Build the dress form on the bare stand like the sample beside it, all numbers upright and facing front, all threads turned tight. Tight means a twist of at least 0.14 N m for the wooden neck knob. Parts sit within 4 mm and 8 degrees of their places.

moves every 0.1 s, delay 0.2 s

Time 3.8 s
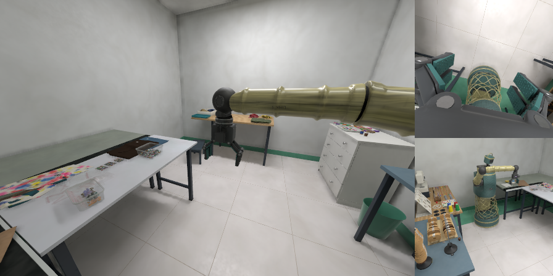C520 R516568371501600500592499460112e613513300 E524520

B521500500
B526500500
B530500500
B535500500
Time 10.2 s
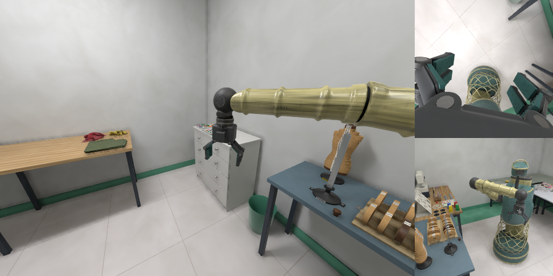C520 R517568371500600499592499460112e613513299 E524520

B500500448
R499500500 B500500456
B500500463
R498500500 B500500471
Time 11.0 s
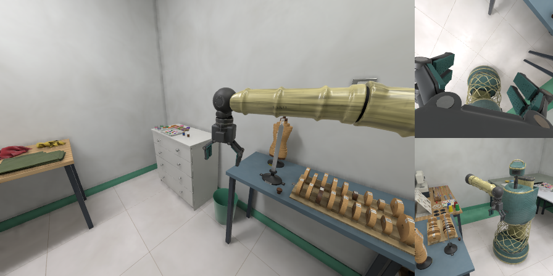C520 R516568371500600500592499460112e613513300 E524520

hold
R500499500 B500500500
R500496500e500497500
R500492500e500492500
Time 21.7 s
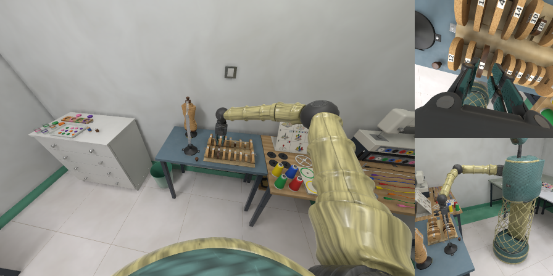C540 R523673438500600500599500484029e606570363 E490540

R499527499
R499522499
R500515499
R500508500
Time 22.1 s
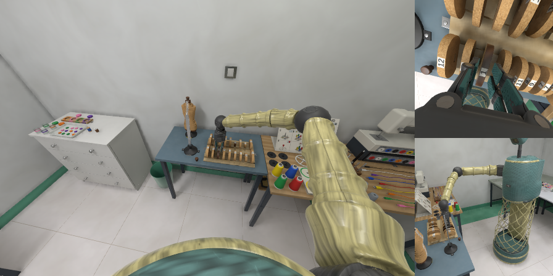C540 R523685438500600499599500484029e603576364 E490540

R500503500
hold
R500499500500500500471
hold
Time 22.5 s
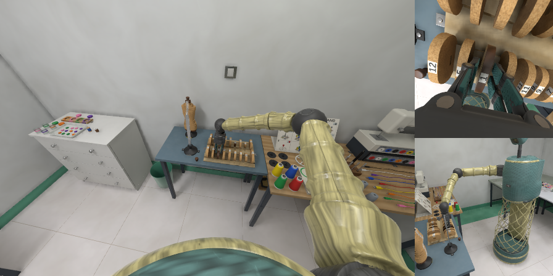C540 R523689438499600500599501484029e603578364 E490540

hold
hold
hold
hold
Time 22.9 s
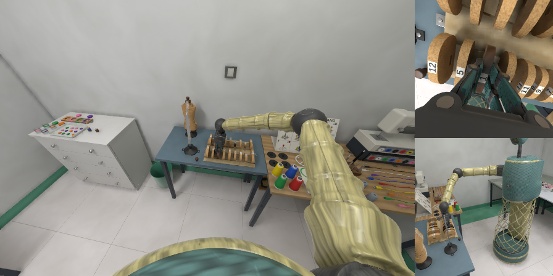C540 R523689438499600500599501484015e603578364 E490540

R499489499
R499477499
R500464500
R499454499501500500500
R497444500503503502500e516474491
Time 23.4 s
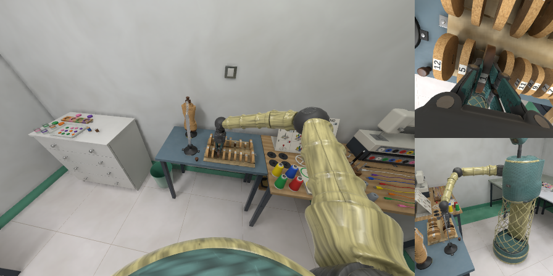C540 R523682437499600500599501484015e605573363 E490540

R495440499507506505500e522475488
R492442499513511509500
R489449499518516513500
R487457500521518515500
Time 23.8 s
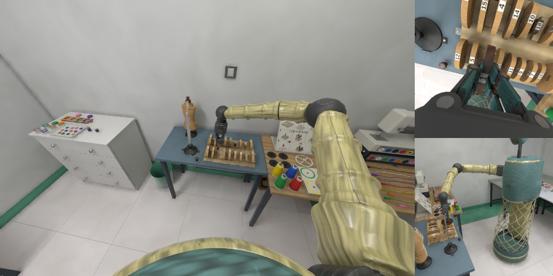C540 R521658437494599509597507478015e615561358 E490540

R486462500522519516500
R485464500521519516500e522495485
R484465500521518516500e517502489
R482467500522518515500e510509495
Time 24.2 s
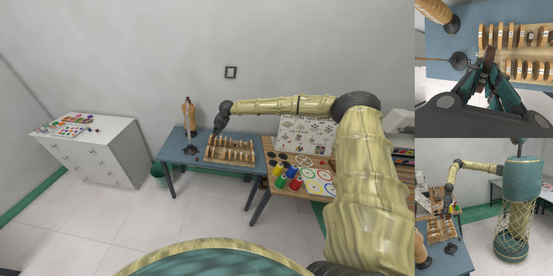C540 R516639438480588543583539459015e626555350 E490540

R480468500522519515500e503514501
R479469501522519516500e494518507
R477470501522519515500e488522512
R475471502522519515500
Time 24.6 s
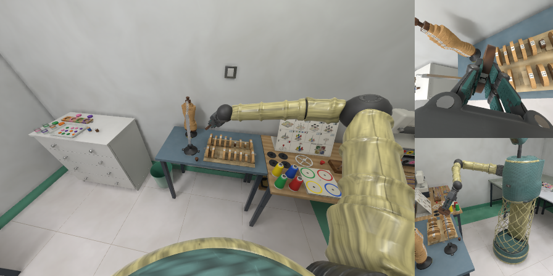C540 R508624438479564574557570457015e628560350 E490540

R473473503522519515500
R471475503523519515500
R468477503523520515500
R460480504521519514500e436523529
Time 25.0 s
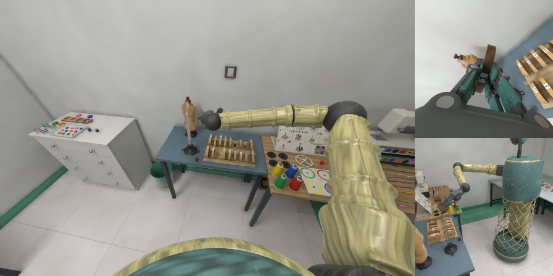C540 R497611438491532594527592471015e615568359 E490540

R453484506519517513500
R454493507514512509500
R459501506507507504500
R470508506503503501500
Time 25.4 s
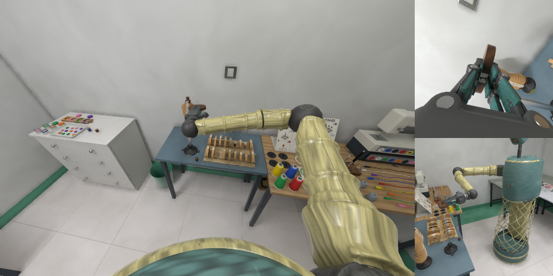C540 R479603440512504599502600496015e587576369 E490540

R479512505
R487513504
R491510502
R496506501
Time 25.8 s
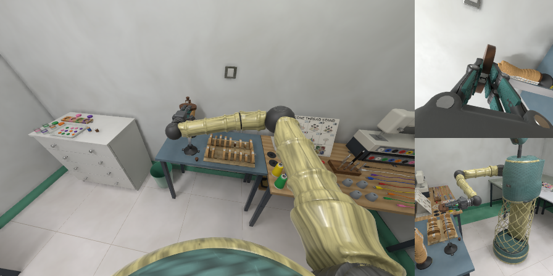C540 R467606443516500599500600500015e574579372 E490540

hold
hold
hold
R499500500
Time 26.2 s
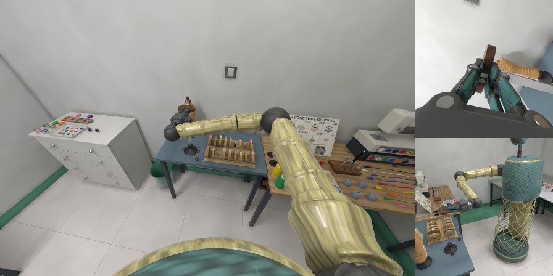C540 R466609444516500599500600500015e573580372 E490540

R499502501e499506500
R499504503
R500505503
R499504503
R499504502
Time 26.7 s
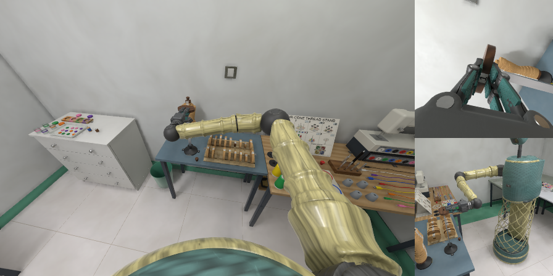C540 R465610444516500599500600500015e573582372 E490540

R499505501
R500505500
R500505500
R500505500
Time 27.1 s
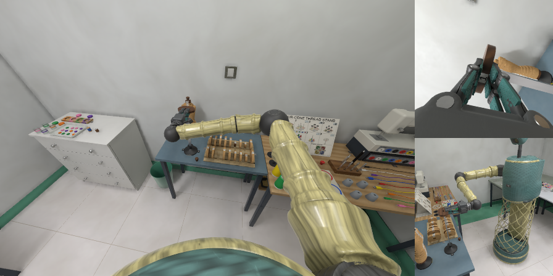C540 R465612445516500599500600500015e572583372 E490540

R500506500
R500506499
R500505499
R499504500
